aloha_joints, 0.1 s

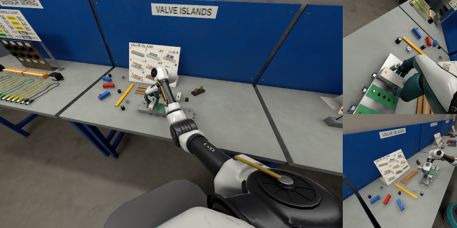R joints 54 1 66 30 -94 -47, 644 -148 65, 0 0 -100, 57 82 0, 29, tips 15 25 124, 23 68 126, 6 69 125, -10 42 56, -22 42 51. Torso joints 332. Base. Head -23 46. Camera 89 -35 571, 61 -27 -74, -39 -92 2
[0.937, 0.009, 1.156, 0.522, -1.637, -0.826, 0.30, 0.015, 0.025, 0.124, 0.023, 0.068, 0.126, 0.006, 0.069, 0.125, -0.010, 0.042, 0.056, -0.022, 0.042, 0.051, 0.332, 0.000, 0.000, 0.000, -0.402, 0.795]

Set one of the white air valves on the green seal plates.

[0.942, 0.007, 1.165, 0.520, -1.651, -0.819, 0.51, 0.015, 0.016, 0.124, 0.023, 0.081, 0.125, 0.006, 0.078, 0.125, -0.010, 0.041, 0.060, -0.022, 0.040, 0.055, 0.332, 0.000, 0.000, 0.000, -0.401, 0.795]
